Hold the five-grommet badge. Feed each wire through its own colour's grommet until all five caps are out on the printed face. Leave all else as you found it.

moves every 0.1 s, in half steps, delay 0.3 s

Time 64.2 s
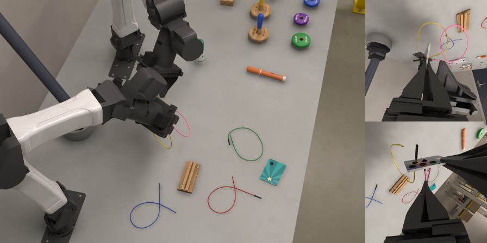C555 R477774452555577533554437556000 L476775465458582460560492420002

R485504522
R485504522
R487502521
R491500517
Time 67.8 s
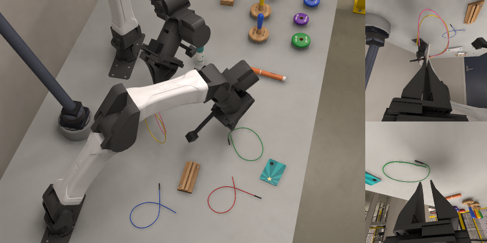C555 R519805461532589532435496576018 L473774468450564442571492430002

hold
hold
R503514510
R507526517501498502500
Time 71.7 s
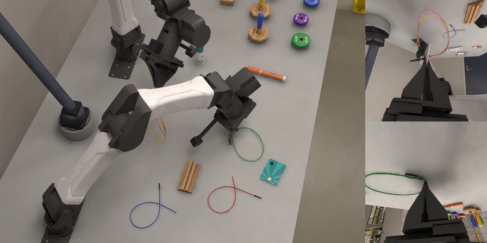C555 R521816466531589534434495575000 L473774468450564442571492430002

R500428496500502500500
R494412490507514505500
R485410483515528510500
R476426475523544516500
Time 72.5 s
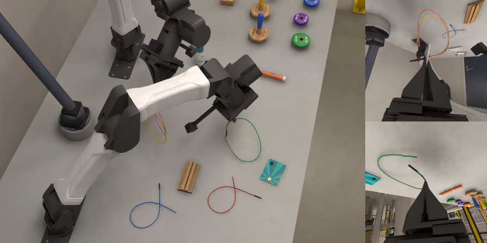C555 R519797463533587536447485584000 L473774468450564442571492430002

R469458463536562525500 L500498496
R469458463536560525500 L506502487
R468458461536560525500 L515506475
R468460461537560527500 L526510457
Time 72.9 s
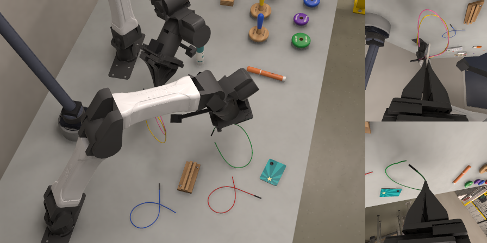C555 R513790455533585541488461591000 L473774468450564442571492430002

R469460463538560529500 L533512446
R471460462538558529500 L532512449
R471458462538558529500 L527508459
R472456461538558529500 L515504475
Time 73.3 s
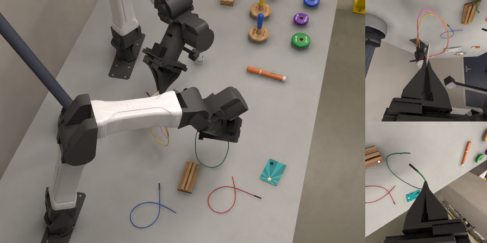C555 R507783447536581546531443576000 L475775465450564442571492430002

R472458461539556528500
R472462468537550527500
R472470477531542521500
R475488494520526514500
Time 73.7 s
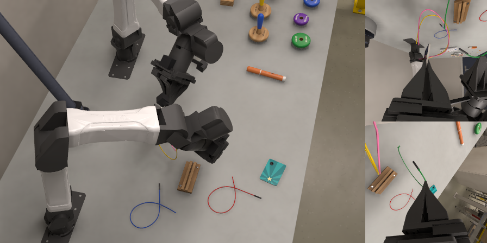C555 R501776440539577551566438543000 L480777457450564442571492430002

R477504509510512506500
R486508513
hold
hold
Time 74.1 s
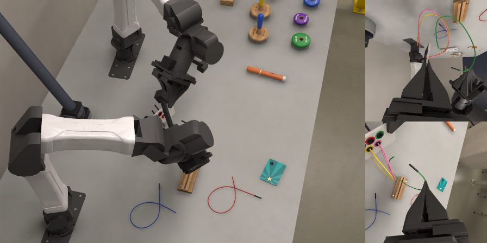C555 R496771435542573553581443513000 L480777457450564442571492430002

hold
R502498499
hold
hold
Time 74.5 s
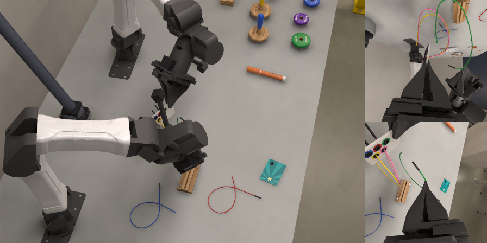C555 R494772437543572554583444509000 L480777457450564442571492430002

hold
hold
hold
hold
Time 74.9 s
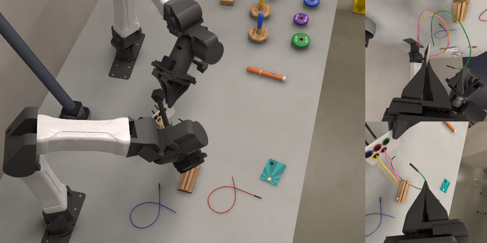C555 R494772437543572554583444509000 L480777457450564442571492430002

hold
hold
hold
hold
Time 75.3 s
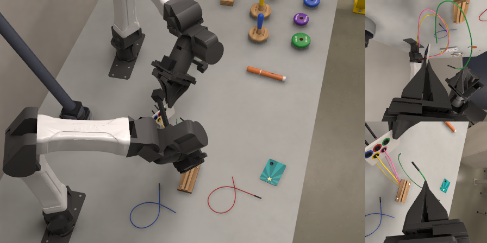C555 R494772437543572554583444509000 L480777457450564442571492430002

hold
hold
hold
hold
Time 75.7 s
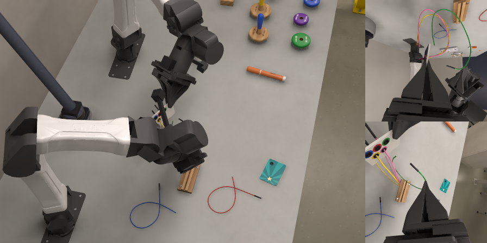C555 R494772437543572554583444509000 L480777457450564442571492430002

hold
hold
hold
hold
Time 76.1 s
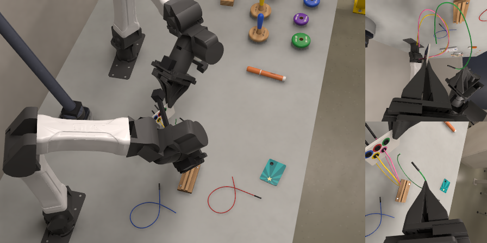C555 R494772437543572554583444509000 L480777457450564442571491430002

hold
hold
hold
hold
